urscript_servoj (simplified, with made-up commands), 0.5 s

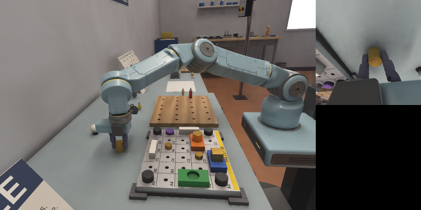R joints -13 65 41 49 -65 90 -72, 677 312 5, 1 0 -100, 100 -1 1, 27. Torso joints 465. Base. Camera 489 820 359, 13 -92 -38, -99 -12 -5
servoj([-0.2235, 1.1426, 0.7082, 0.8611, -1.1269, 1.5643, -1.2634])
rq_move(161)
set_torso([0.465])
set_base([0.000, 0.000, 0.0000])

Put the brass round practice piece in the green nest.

servoj([-0.2225, 1.0667, 0.7413, 0.9200, -1.1321, 1.6046, -1.3058])
rq_move(195)
